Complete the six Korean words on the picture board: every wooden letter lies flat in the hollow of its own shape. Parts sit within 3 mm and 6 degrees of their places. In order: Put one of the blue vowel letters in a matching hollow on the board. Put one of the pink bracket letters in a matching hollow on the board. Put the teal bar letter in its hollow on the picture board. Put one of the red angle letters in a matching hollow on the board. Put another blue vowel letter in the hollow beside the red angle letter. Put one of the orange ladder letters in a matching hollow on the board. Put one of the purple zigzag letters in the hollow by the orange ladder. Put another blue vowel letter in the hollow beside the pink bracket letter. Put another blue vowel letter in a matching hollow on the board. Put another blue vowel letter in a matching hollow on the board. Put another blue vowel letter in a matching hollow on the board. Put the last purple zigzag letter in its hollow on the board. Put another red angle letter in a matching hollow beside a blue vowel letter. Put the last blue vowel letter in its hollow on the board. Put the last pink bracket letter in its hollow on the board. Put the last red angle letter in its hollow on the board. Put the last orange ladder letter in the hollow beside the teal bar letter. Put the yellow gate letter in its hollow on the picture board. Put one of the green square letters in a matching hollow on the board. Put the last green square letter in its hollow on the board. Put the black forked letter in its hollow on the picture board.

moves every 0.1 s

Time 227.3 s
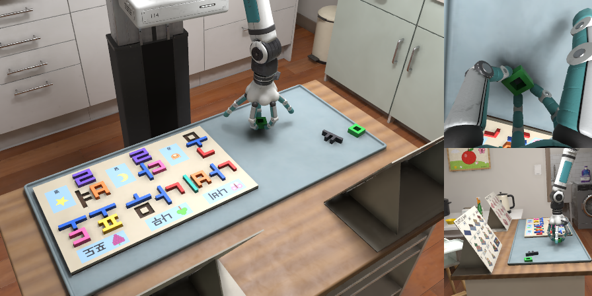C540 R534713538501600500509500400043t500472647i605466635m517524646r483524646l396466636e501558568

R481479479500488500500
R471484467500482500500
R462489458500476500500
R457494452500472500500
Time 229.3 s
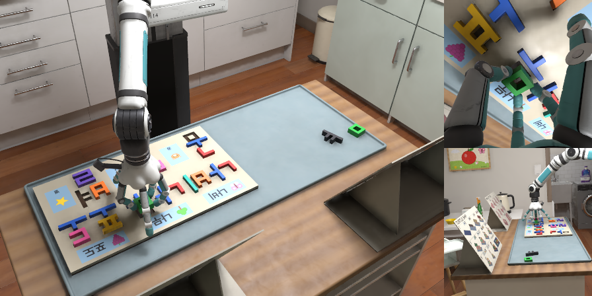C540 R454712449501600501585499553043t500471647i601467638m518524646r482524646l398467638e452589530

R500504500
R500502501499500500500
hold
Rm500498500r499497500
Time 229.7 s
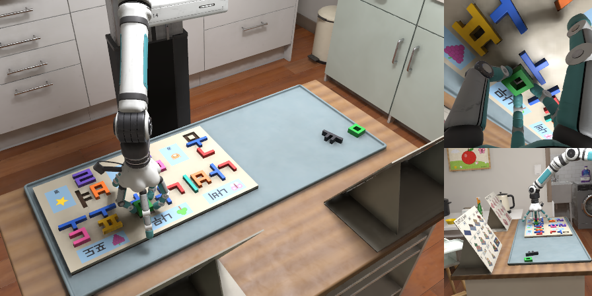C540 R453714448500600500584500554043t500471647i601467638m518524646r482524646l398467638e452590530

hold
hold
hold
R501499501
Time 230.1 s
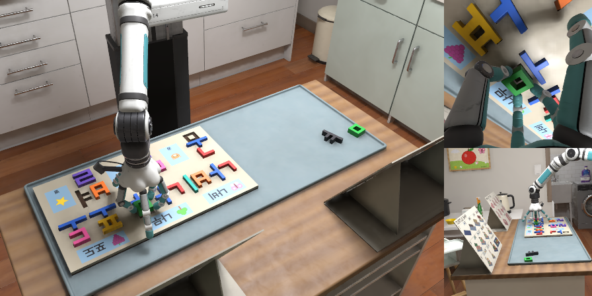C540 R454714448500600500584500554043t500472647i601467638m518524647r482524647l398467638e452590530

R501499502
R501498502
hold
R500499501
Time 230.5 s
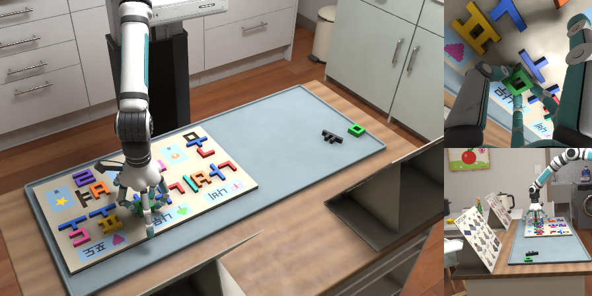C540 R454714448500600500584500554043t500472647i601467638m518524647r482524647l398467638e452590530

hold
hold
R499500500500499500500
R499502500
